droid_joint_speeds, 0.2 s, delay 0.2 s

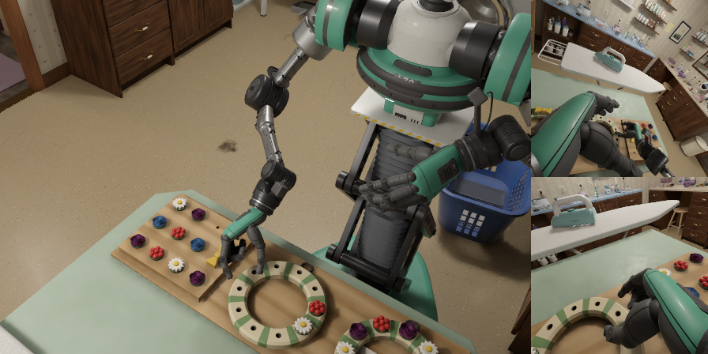R joints 24 31 -40 101 -4 -59 111, 576 -130 81, 49 47 -73, 70 -72 0, 33, tips 15 14 124, 15 79 125, 7 43 74, -10 40 66, -21 40 59. L joints 27 45 -10 132 71 -65 77, 432 76 374, -2 -90 -44, -99 -3 12, 96, tips 15 12 123, 21 -106 124, 4 -106 125, -13 -107 122, -28 -104 102. Torso joints 330. Camera 1141 282 1021, -61 -39 -69, -54 84 1

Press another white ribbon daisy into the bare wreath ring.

[-0.03, 0.30, 0.23, -0.15, 0.23, 0.19, 0.02, 0.66, 0.000, 0.000, 0.000, 0.000, 0.000, 0.000, 0.000, 0.000, 0.000, 0.000, 0.000, 0.000, 0.000, 0.000, 0.000, 0.00, 0.00, 0.00, 0.00, 0.00, 0.00, 0.00, 0.00, 0.000, 0.000, 0.000, 0.000, 0.000, 0.000, 0.000, 0.000, 0.000, 0.000, 0.000, 0.000, 0.000, 0.000, 0.000, -0.002]
